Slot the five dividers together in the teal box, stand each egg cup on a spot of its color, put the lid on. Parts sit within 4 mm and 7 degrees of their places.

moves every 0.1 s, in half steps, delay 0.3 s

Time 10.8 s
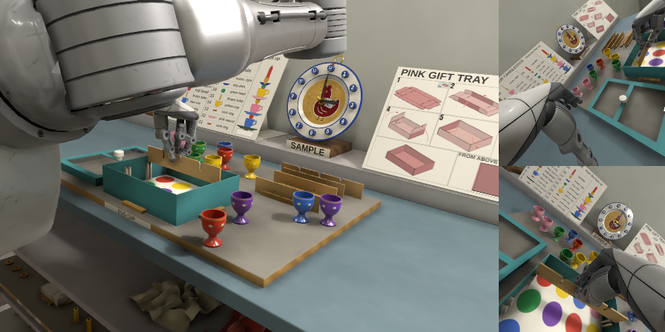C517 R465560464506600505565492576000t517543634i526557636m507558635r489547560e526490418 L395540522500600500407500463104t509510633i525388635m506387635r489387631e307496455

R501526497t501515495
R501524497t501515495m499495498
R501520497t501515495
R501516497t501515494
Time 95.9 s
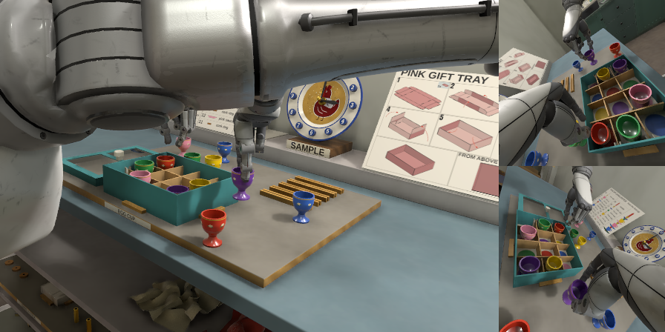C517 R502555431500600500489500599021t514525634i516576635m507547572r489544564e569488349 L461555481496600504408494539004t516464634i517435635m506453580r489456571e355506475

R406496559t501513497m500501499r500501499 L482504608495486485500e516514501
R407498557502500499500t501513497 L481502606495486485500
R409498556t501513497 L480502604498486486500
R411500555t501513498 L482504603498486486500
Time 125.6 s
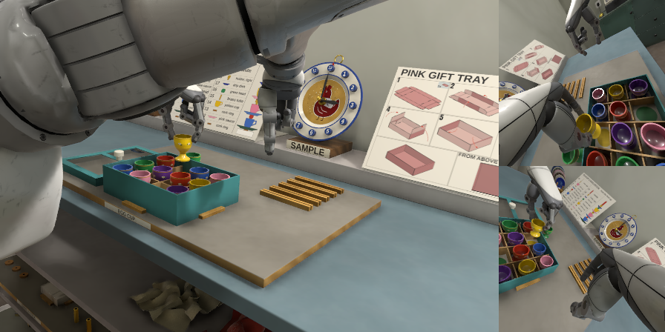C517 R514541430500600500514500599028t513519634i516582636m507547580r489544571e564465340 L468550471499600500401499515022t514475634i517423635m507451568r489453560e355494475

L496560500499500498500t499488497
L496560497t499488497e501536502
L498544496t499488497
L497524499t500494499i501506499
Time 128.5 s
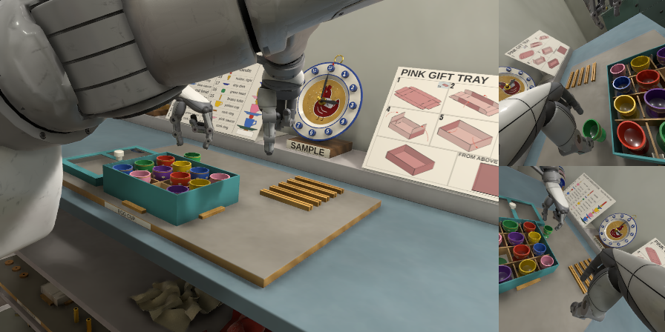C517 R513541429500600500514500599028t513519634i516582636m507547580r489544571e564465340 L470559495500600500401500515032t513482634i516416635m507453580r489456571e362501475

hold
L499512498500498500500
L499526498
L497532499
L497526499500500500500t501498500i500501500
L499516498t500499500
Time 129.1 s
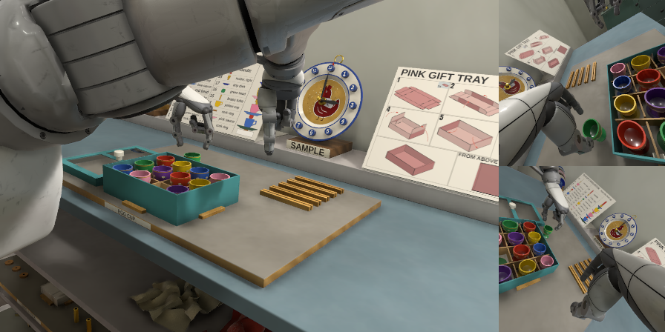C517 R513541429500600500514500599028t513519634i516582636m507547580r489544571e564465340 L470561495500600500401500515032t513482634i516416635m507453580r489456571e362501475

L498508496t500494500i500505500m500500499r500500499
Lt500499500i500501500m500500501r500500501
Li500501500m500500501
Lt500495499i500505499m500500499r500500499
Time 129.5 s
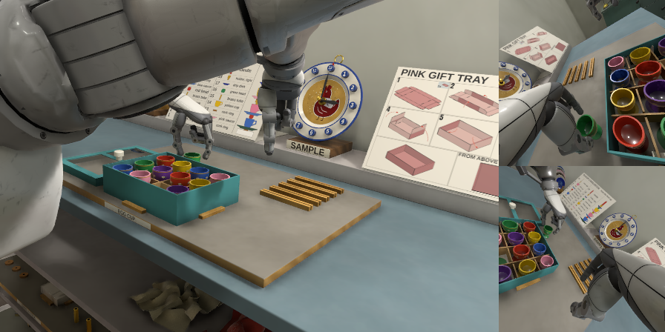C517 R513541430500600500514500599028t513519634i516582636m507547580r489544571e564465340 L471566495500600500401500514031t513481634i517417635m507453580r489456571e362505475

Lt500499500i500501500m500499500r500500499
L497498499t501497500i500503500m500500501r500501500
Lt501497501i500503501m500500501r500500501
hold
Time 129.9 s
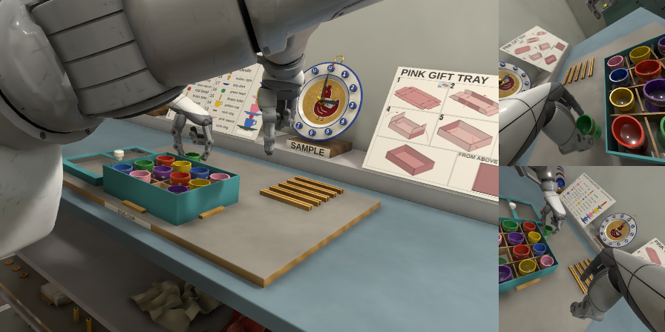C517 R513541429500600500514500599028t513519634i516582636m507547580r489544571e564465340 L471567494500600500401500514026t514479634i517420635m507453580r489456571e362505475

Lt500501500i499500500
Lt500496499i500505499m500500499r500500499
Lt501490498i501510498m500500497r500500497
L497496499t501487497i502513497m500500496
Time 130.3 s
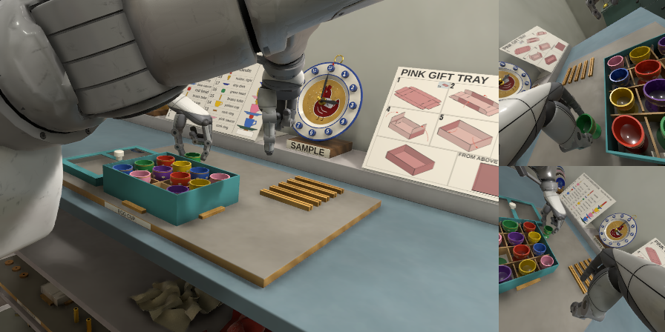C517 R513541429500600500514500599028t513519634i516582636m507547580r489544571e564465340 L470567495500600500401500514022t514476635i517422636m507453580r489457571e362505475

L497482499t501487497r500500497
L499460498t501486497i501513497m500500497r500500497
Re500498504 L498434496t501486497m500500497r500500497e503464501
L497416493t501487497m500500497r500500497e500454500
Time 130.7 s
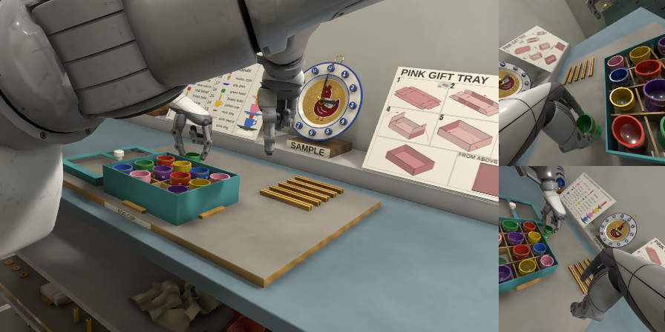C517 R514541430500600500514500599028t513519634i516582636m507547580r489544571e564465340 L470567495500600500401500514021t514475634i517424635m507453577r489457569e362505475

L491418467t501487497m500500497r500499497e490452498
L487434435t501487497m500500497r500499497
L483464411t501487497m500500497r500499497
L480486397t501487497m500500497
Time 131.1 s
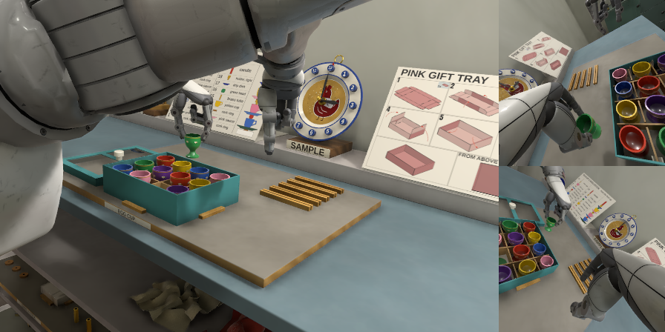C517 R513540429500600500514500599028t513519634i516582636m507547580r489544571e564464341 L470552493500600500401500514020t514475634i516424635m507453573r489456565e361498475

L479498390t501487497m500499497r500499498
L479500389t501487497
L479500389t501487497m500499499r500498499e492492497
L479500390t501487497
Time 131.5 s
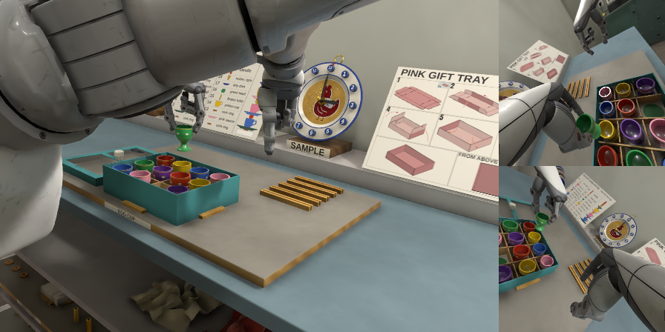C517 R513541429500600500514500599028t513519634i516582636m507547580r489544571e564465340 L467546474500600501401500514020t514475634i516424635m507453569r489455561e355491474

L483502398t501487497
L485506412t501487497
L489516443t501487497
L493522475t501487497
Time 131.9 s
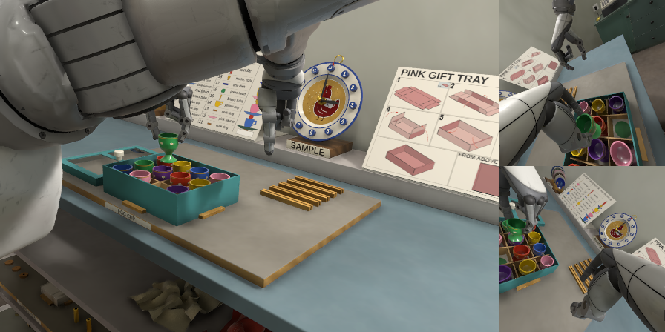C517 R513541429500600500514500599028t513519634i516582636m507547580r489544571e564465341 L463546450500600501401500514021t514475634i516424635m507452568r489453560e352490474

L496516491t501487497
L498506496t501487497
Lt501487497
Lt501487497
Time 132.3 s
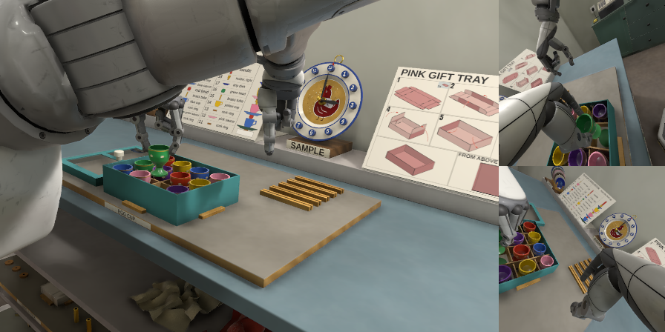C517 R514541429500600500514500599028t513519634i516582636m507547580r489544571e564465341 L461550440500600500401500514021t514475634i516424635m507452568r489453560e353494474

Lt501487497
Lt501487497
L497502499t501487497
L496518500t501487497
L495536498t501487497
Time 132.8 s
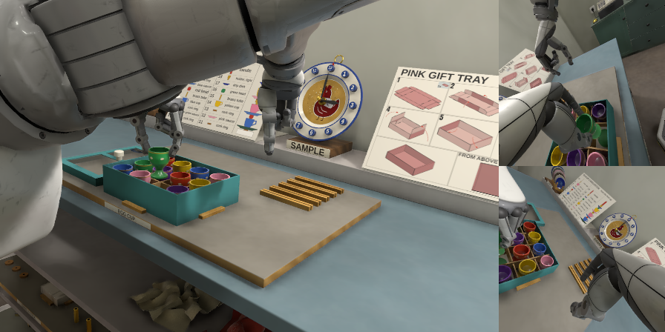C517 R513541429500600500514500599028t513519634i516582636m507547580r489544571e564465341 L461550440500600500401500514021t514475634i516424635m507452568r489453560e353495474

L495554498t501487497
L497564499t500487497
L497556499t500487497
L497538499t500490498i501510498
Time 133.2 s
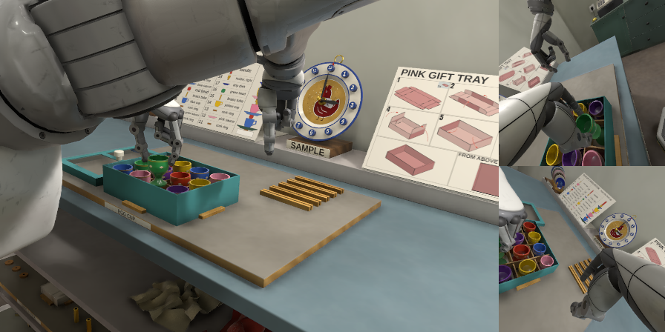C517 R513541429500600500514500599028t513519634i516582636m507547580r489544571e564465341 L461556440500600500401500514021t514475634i516424635m507452568r489453560e353498475

L497518499t500497500i500503500
Lt500501500i500499500
L497500499500498500500
Li500499500
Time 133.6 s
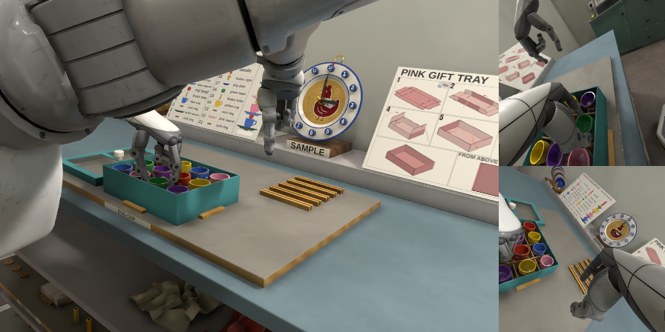C517 R513541430500600500514500599028t513519634i516582636m507547580r489544571e564465341 L461566440500600500401500514021t514475634i516424635m507452568r489453560e353508474

Lt500501500i500499500
Lt499503500i500497500
Lt499504500i500497500
Li500497500m500501503r500501503
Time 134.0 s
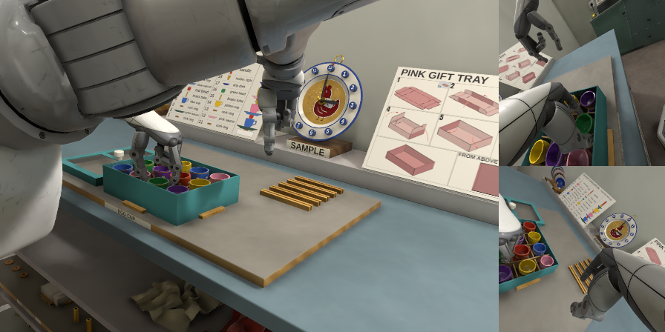C517 R514541430500600500514500599028t513519634i516582636m507547580r489544571e564465341 L461566440500600500401500513024t514477634i516422635m507452568r489453560e353509474

Lt500501500m500501506r500501505
L497496499m500500506r500501506
L496482497m500500507r500501506
L497462499m500500506r500501505
L494440507r500502504
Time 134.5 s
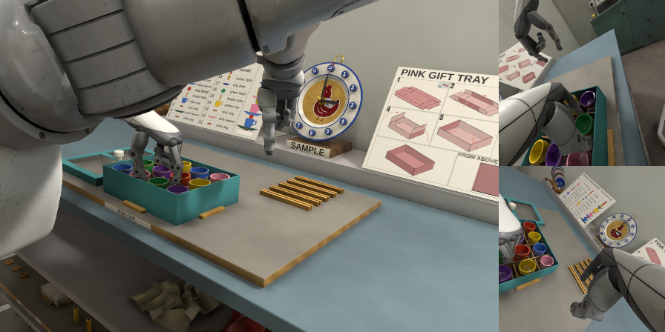C517 R513541429500600500514500599028t513519634i516582636m507547580r489544571e564465341 L461566440500600500401500513029t514480634i516419635m507452570r489454562e353509474

L487428519t500499500i500502500m500500503e477426498
Re500498504 L466452549t501496500i500505500
L448484577i500505500r500500501
L440502592t501496500i500504500
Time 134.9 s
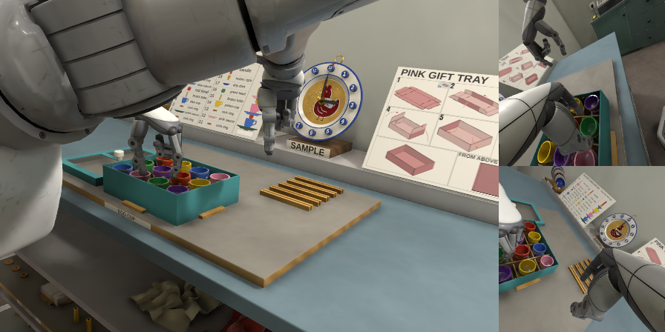C517 R513541429500600500514500599028t513519634i516582636m507547580r489544571e564465341 L460559441500600500401500513029t514480634i516418635m507453579r489456570e352503475

L438508593t500498500i500503500
L439508595500502500500t500494499i501507499m500500498r500500498
L440508592t500499500i500501500m499500500r500501500
R499498498 L441506592r500500501
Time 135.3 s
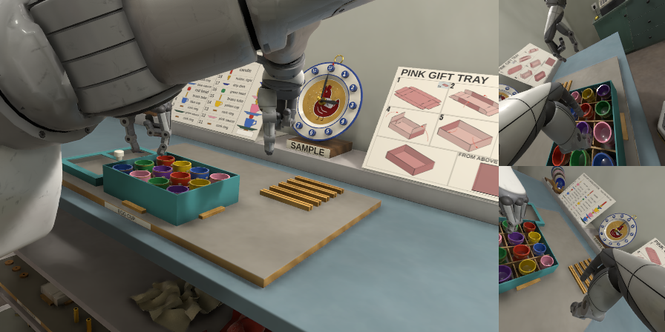C517 R513541429500600500514500599028t513519634i516582636m507547580r489544571e564464341 L451554455500600500401500514023t514476634i516423635m507453580r489456571e339493471

L440506592m500500501r500500501
L438508593
L441508592
L446512583
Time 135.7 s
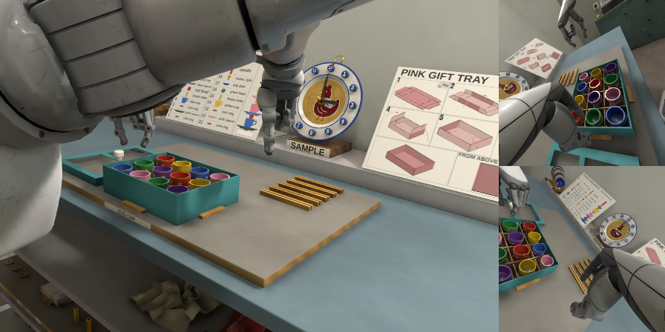C517 R513541429500600500514500599028t513519634i516582636m507547580r489544571e564464341 L438556476501600499401501514019t515474634i517425635m506453580r489457571e328491467

L455520570
L471526542e504514503
L488526517
L497516504
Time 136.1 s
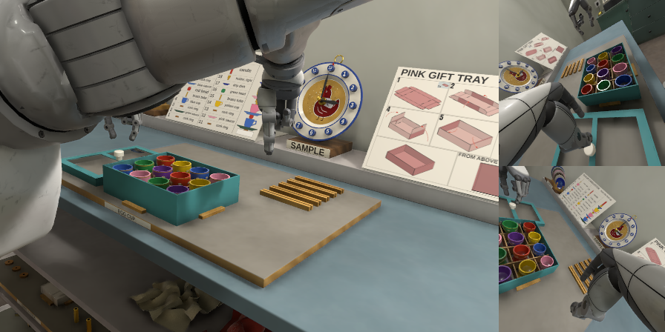C517 R513541430501600500514500599028t513519634i516582636m507547580r489544571e564464341 L427557494501600499401501514020t514474634i516425636m507453580r489457572e323494465

hold
hold
hold
hold
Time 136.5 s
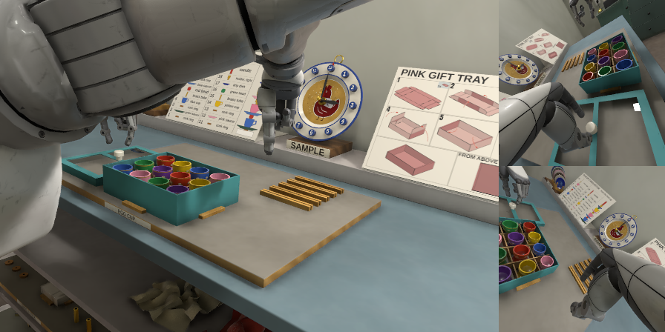C517 R513541430501600500514500599028t513519634i516582636m507547580r489544571e564464341 L422563502500600499401501514020t514474634i516425636m507453580r489457572e323496465

hold
L501500497
hold
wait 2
L501512497
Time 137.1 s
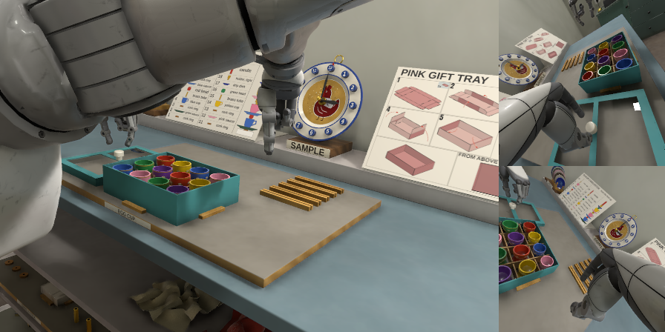C517 R513541430501600500514500599028t513519634i516582636m507547580r489544571e564464341 L422563502500600500401500514020t514474634i516425636m507453580r489457572e323496465

L503524496
L501528497
L499526498t500499500i500502500
L499516498t501496500i500504500
L499508498i500505499r500500499
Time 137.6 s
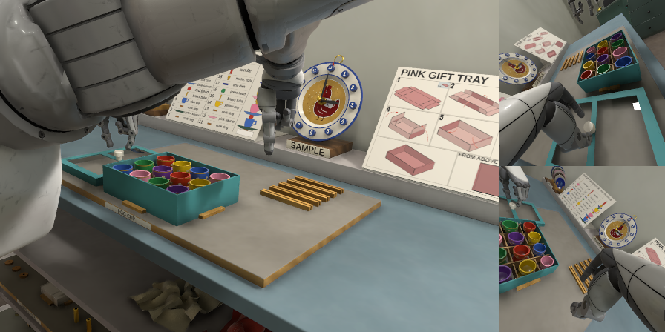C517 R513541430501600500514500599028t513519634i516582636m507547580r489544571e564465341 L423566502500600500401500514020t514474634i516425636m507453580r489457572e324498466

Lt500499500i500501500r500500499
Lt500499500i499501500r500500501
Lt500497499i500504499m500500499r500500499
Lt500500501i500501500m500500501r500500501
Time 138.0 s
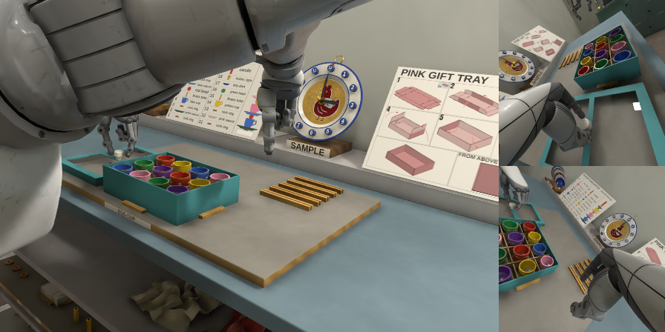C517 R513541430501600500514500599028t513519634i516582636m507547580r489544571e564464341 L423570502500600500401500514015t515471634i517428635m507453580r489457571e324500466

Lt500497500i500503500m500500501
Lt501497501i500503501r500500501
Lt501495500i500504500
Lt500501500
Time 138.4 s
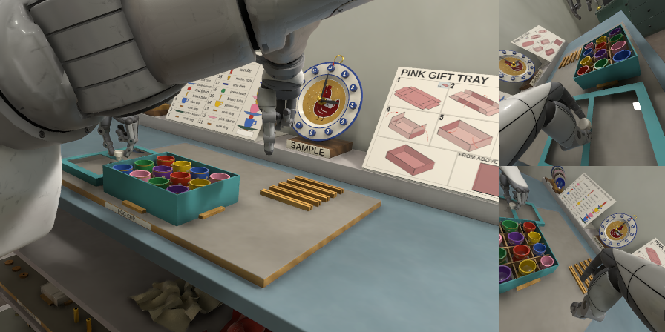C517 R513541430501600500514500599028t513519634i516582636m507547580r489544571e564464341 L423571502500600500401500514013t515470634i517430635m507453580r489457571e324500466

Lt501494498i501506498m500500499r500500499
Lt501487496i502512496m500500496r500500497
L499496498t502483495i503515495
L499482498t501484495m500500496r500500497
L499462498t501484495m500500497r500500497
L498442496t501485496i501515495m500500497r500500497e502468499
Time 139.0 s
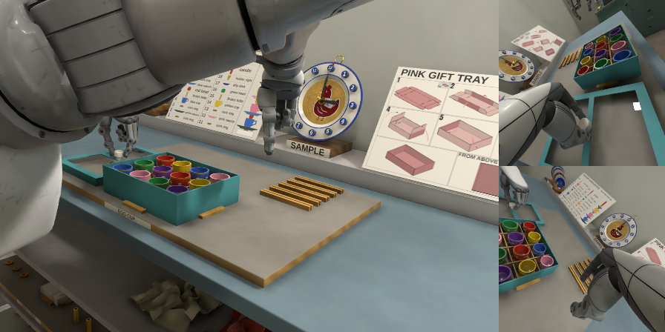C517 R513541430500600500514500599028t513519634i516582636m507547580r489544571e564465341 L423571502500600500401500514009t516468634i517433635m507453578r489457570e324500466

L498430496t501485496m500500497r500500497
L500422496500502500500t501485496m500500497r500499497
L506426493500506500500t501484495m500500497r500499497
L517448481500518500500t501484495m500500497r500499497
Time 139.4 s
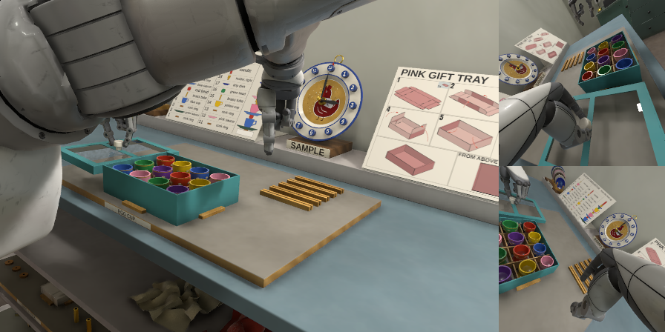C517 R513541430501600500514500599028t513519634i516582636m507547580r489544571e564465341 L422562502500600500401500514009t516468634i517433635m507453574r489457566e323496465

L529474467498530501500t501484495m500500497r500499497
L533490462498536501500t501485496m500499497
L535496462500538500500t501485496r500499499
L534498460500538500500t501485496r500498499e547508520
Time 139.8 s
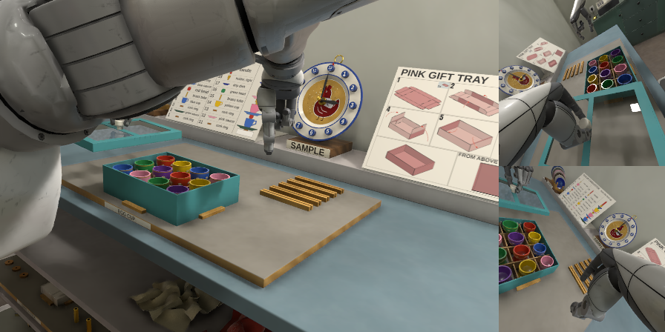C517 R513540430501600500514500599028t513519634i516582636m507547580r489544571e564465340 L425549499500600500403500524009t516467634i517433635m507453570r489455562e324491465

L534498460500536500500t501484495e549506519
L534498460500536500500t501484495e551510518
L532498461500536500500t501484495e552512517
L532496461500538500500t501485496e553508515
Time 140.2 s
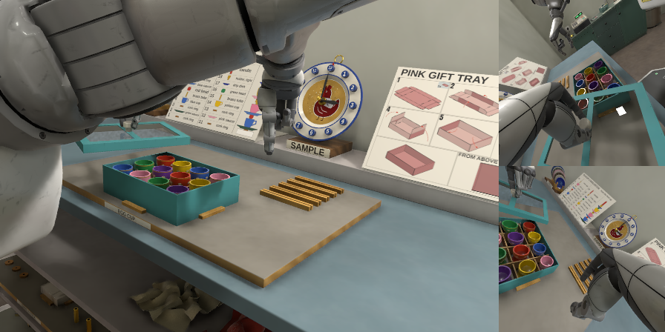C517 R513540430501600500514500599028t513519634i516582636m507547580r489544571e564465341 L433549491500600500413500550009t516468634i517433635m507452568r489453560e332493469

L534496460500538500500t501485496
L534498460500536500500t501485496
L534498460500536500500t501484495
L532498461500536500500t501484495
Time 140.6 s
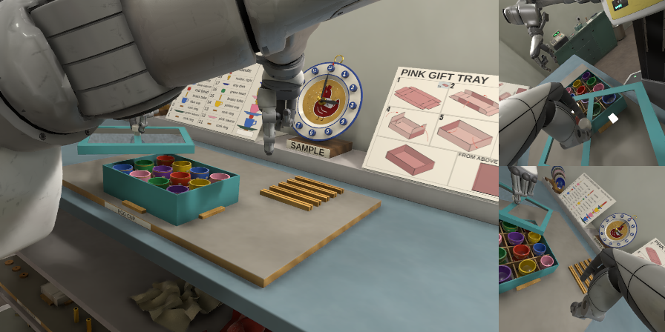C517 R513541430501600500514500599028t513519634i516582636m507547580r489544571e564465340 L440549482500600500431500572009t516467634i517433635m507452568r489453560e343494472

L533498462500536500500t501484495
L532498461500538500500t501485495
L532496461500538500500t501485496e569504505
L532496461500536500500t501485496e567500502
